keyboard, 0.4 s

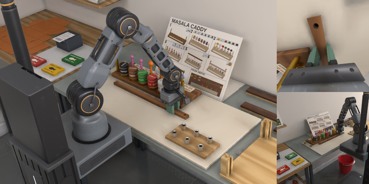R 55 1067 1470, 1 100 0, -71 1 -70, 23. Base. Camera 1096, -5 55 83, 100 9 0

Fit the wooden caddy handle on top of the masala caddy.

> r49 w1 x23
